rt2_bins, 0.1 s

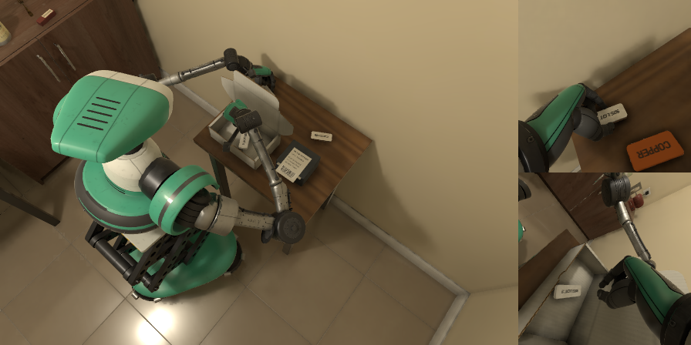R 426 -80 914, 39 -2 -92, 3 100 -1, 0, tips 15 37 124, 17 55 126, 7 44 69, -10 41 62, -21 40 56. L 655 -14 797, -10 -34 -94, -97 25 1, 17, tips 15 -25 124, 15 -70 126, 6 -44 69, -10 -40 61, -21 -40 55. Base. Camera -41 -565 1998, 30 26 -92, 64 -76 0

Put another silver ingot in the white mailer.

0 127 123 146 131 135 122 161 128 124 128 128 132 127 128 128 129 128 128 128 128 128 129 128 128 139 128 128 129 251 129 126 127 128 130 127 128 128 127 128 128 128 128 128 128 128 128 128
